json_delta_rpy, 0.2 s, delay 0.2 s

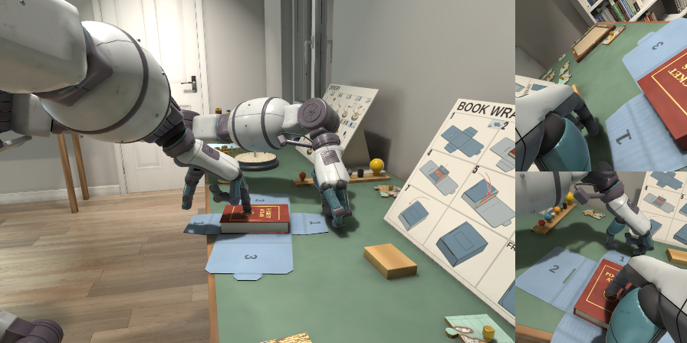R 652 73 854, -11 31 -94, 99 3 -11, 77, tips 21 -7 153, 21 127 153, 9 55 93. L 914 68 804, 13 -7 -99, -6 100 -7, 26, tips 24 -26 133, 25 -90 135, 8 -54 93. Base. Camera 749 -667 1145, 0 96 -28, 100 -1 -3

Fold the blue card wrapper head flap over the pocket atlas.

{"right": {"position": {"x": 0.5, "y": 0.0, "z": 2.7}, "rotation": {"roll": 0.1, "pitch": -0.9, "yaw": 0.1}, "grip": 0.63, "index": {"index_x": 0.0, "index_y": -1.4, "index_z": 1.1}}, "left": {"position": {"x": 0.3, "y": 0.3, "z": -0.7}}}
